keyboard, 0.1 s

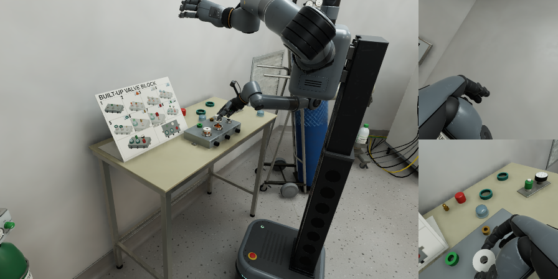R 80 533 1266, -66 71 -23, 2 32 95, 19, tips 17 21 124, 25 67 125, 6 45 64, -14 42 57. L -38 54 1099, -43 21 88, 88 32 35, 96, tips 17 13 122, 29 -106 123, 6 -107 125, -18 -107 121. Base. Camera 1493, 2 47 88, 100 -5 0

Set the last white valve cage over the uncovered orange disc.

R> x15
